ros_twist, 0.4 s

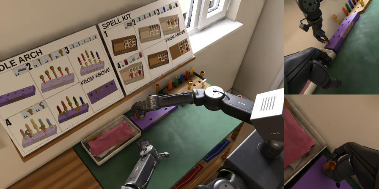R 668 77 60, 4 -2 -100, 98 17 4, 19, tips 13 23 104, 20 52 105, 6 56 105, -9 36 47, -18 35 43. L 467 187 69, 15 -8 -99, -87 45 -17, 38, tips 13 -14 105, 18 -64 105, 3 -64 105, -10 -65 102, -23 -67 92. Base. Camera 19 597 1091, 53 -45 -72, -65 -76 0

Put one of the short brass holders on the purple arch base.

right_twist: {linear: {x: -0.001, y: -0.001, z: -0.010}, angular: {x: 0.00, y: 0.00, z: 0.00}}
right_gripper: {position: 0.003}
right_thumb: {thumb_x: 0.005, thumb_y: 0.022, thumb_z: -0.013}
right_index: {index_x: -0.001, index_y: -0.010, index_z: -0.005}
right_middle: {middle_x: -0.001, middle_y: -0.010, middle_z: -0.007}
right_ring: {ring_x: 0.000, ring_y: 0.000, ring_z: 0.000}
right_little: {little_x: 0.000, little_y: 0.000, little_z: 0.000}
left_twist: {linear: {x: 0.000, y: 0.000, z: 0.000}, angular: {x: 0.00, y: 0.00, z: 0.00}}
left_gripper: {position: 0.038}
left_thumb: {thumb_x: 0.000, thumb_y: 0.000, thumb_z: 0.000}
left_index: {index_x: 0.000, index_y: 0.000, index_z: 0.000}
left_middle: {middle_x: 0.000, middle_y: 0.000, middle_z: 0.000}
left_ring: {ring_x: 0.000, ring_y: 0.000, ring_z: 0.000}
left_little: {little_x: 0.000, little_y: 0.000, little_z: 0.000}
cmd_vel: {linear: {x: 0.000, y: 0.000}, angular: {z: 0.000}}
